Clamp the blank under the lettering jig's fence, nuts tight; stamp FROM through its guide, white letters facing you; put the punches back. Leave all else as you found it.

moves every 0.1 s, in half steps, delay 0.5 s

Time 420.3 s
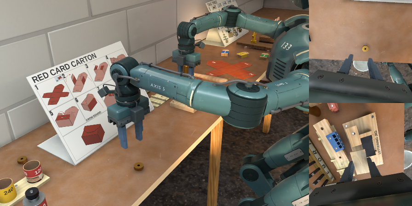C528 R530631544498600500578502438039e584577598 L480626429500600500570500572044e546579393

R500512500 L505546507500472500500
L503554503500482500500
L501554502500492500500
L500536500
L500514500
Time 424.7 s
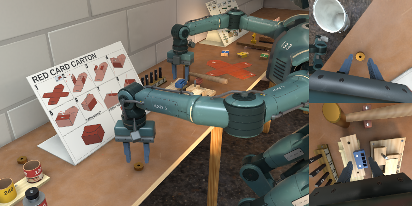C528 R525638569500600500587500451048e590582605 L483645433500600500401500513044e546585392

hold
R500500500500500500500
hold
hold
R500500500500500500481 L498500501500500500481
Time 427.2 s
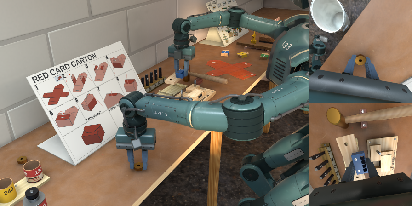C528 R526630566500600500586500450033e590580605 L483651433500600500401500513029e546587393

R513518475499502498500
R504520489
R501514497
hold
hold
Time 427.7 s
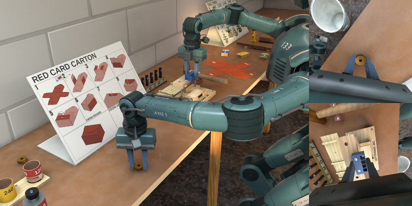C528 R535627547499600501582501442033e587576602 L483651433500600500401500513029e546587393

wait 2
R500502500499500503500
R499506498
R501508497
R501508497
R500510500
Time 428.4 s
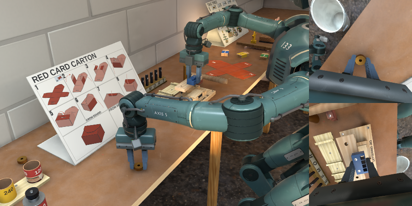C528 R536631545500600500581500442033e586577601 L483651433500600500401500513029e546587393

R500510500
R500510500e500500500
R500510500e499496498
R500510500
R500508500
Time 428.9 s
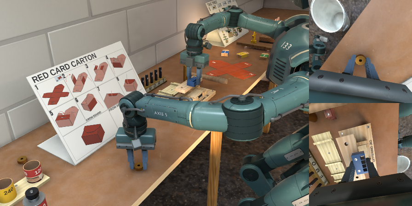C528 R536632544499600500581501442033e586578601 L483651433501600500401500513029e546587393

R500510500
R500510500
R500510500
R500508500
R500510500
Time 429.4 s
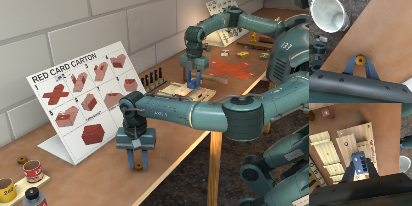C528 R536635544499600500581501442033e586578601 L483651433501600500401500513029e546587393

R500510500
R500508500
hold
hold
R500502500498500501511
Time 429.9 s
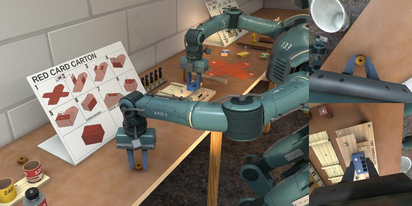C528 R536638544499600500581501442033e586580601 L483651433501600500401500513029e546587393

hold
hold
hold
hold
hold
R500468500
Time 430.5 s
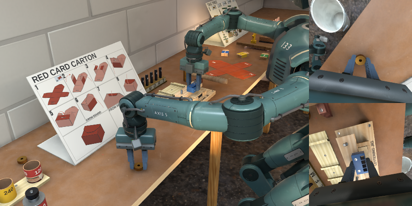C528 R536639544499600500581501442035e586581601 L483651433500600500401500513029e546587393

R502438504500504500500
R507430516500512500500
R517442534502522499500 L500494500
R523466547502532499500 L500466500
R528488553500538500500e544488535 L501436502
R529498557500540500500 L503416507
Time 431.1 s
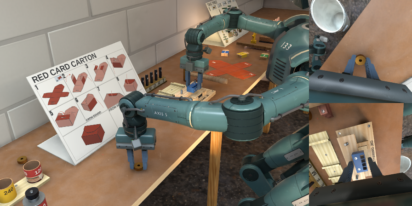C528 R536635544499600499581501442044e586580601 L483651433501600500401501513029e546587393

R528500555500538500500 L507412516500502500500
R527500556500538500500 L518418540e496466511
R527500558500540500500 L528434564500504500500e492470517
R529500557500540500500 L538458586500506500500e483480527
R528502555499538498500 L543484599500506500500e479488533
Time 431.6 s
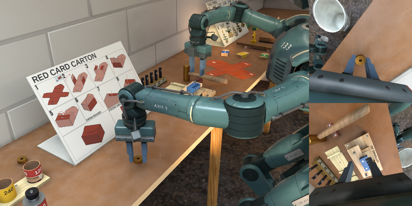C528 R542625555499600500564501423044e594574607 L483643433500600500401500513029e547585392

R527500556499538498500 L548496606500506500500e477488538
R527500558500540500500 L548498606500506500500e475492543
R528500555502538499500 L548500606500506500500e473490553
R528500555502538499500 L548502606502506499500e475488557
R527500556500538500500 L548500606502506499500
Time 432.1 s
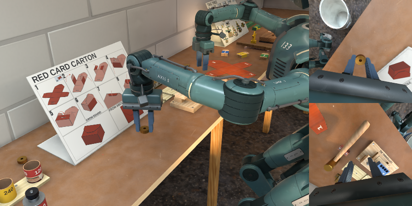C528 R549625570498600500532500405044e607575616 L490626448500600500401500516029e545578395

R529500557500540500500 L548498606502506499500
R529500557500540500500 L547500608500506500500
R528500553500538500500 L546500606500506500500
R523498549500534500500 L547500604502506499500
R520498541502528499500 L547500604502506499500e491490585
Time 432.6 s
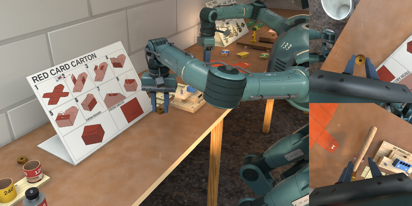C528 R556625585499600500497500400044e620577622 L503626476500600500402500521029e538575408

R510500524502516499500 L548500606500506500500e497488589
L548498606500506500500e501494598
L548500606500506500500e507500597
R500500500 L548500606503506501500e515498598
L548500606503508501500e522498600
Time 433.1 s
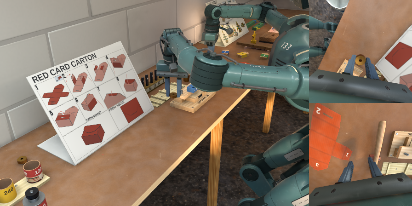C528 R564625599499600500464499407044e633580625 L515626504501600500404501527029e533574428

L547498604500506500500e531500600
L548500606500506500500e539504605
L547502602500506500500e547508602
L538512582503506501500e540512576
L525522557503504501500
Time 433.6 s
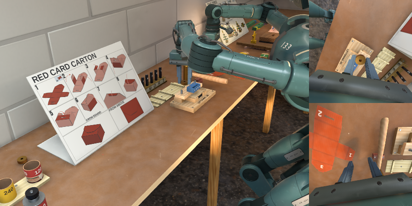C528 R564625601499600501460500409044e635580626 L528626532500600500405500532029e534572454

L512530532
L505530515
L502520504
L500508500
hold
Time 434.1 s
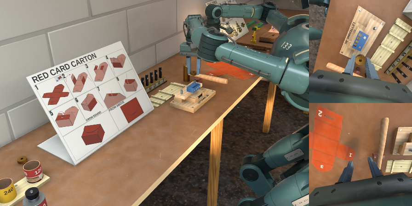C528 R565625601499600501460500408044e635580626 L540627557500600500407500537029e544574480

hold
hold
L500502500
L502506499
L503510497
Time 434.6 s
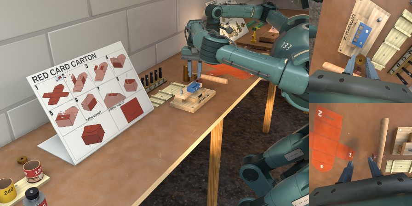C528 R564625601499600501460500408044e635580626 L541633560500600500407500538029e546577485

L503510497
L502510499
L500510500
L500512500
L500512500
L500512500
L500512500
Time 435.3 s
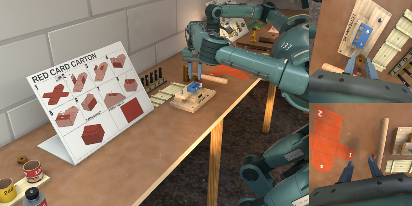C528 R564625601499600501460500408044e635580626 L541634560500600500407500538029e545578484

L502508499
L500500500500500500500
hold
hold
hold
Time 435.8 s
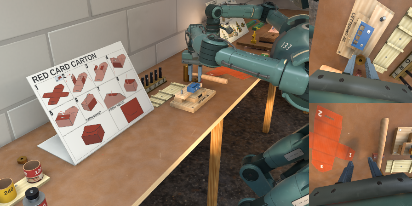C528 R564625601499600501460500408044e635580626 L541637560500600500407500538029e545580484

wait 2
L501500497501546502500
L501500497501590502500
L501500497501610502500
L500500500501610502500e500502500
L500500500501612502500
L502500499503612501500
L501500497503612501500e495500493
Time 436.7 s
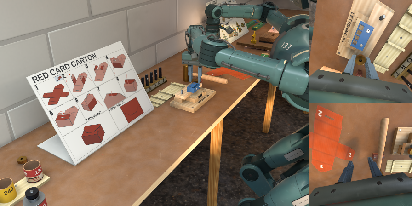C528 R564625601499600500460500408044e635580626 L541638560501600501412500548029e545581484

L501500497503612501500
L502500499502612499500
L502500499502610499500
L501500497502612499500
L501500497502612499500e497502497
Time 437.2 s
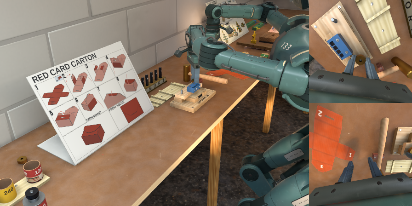C528 R564625601499600500460500408044e635580626 L541638560500600500493500600029e545582484

L501500497502610499500
L501500497502610499500
L501500497499612498500e501502497
L501500497499612498500
L501500497500612500500
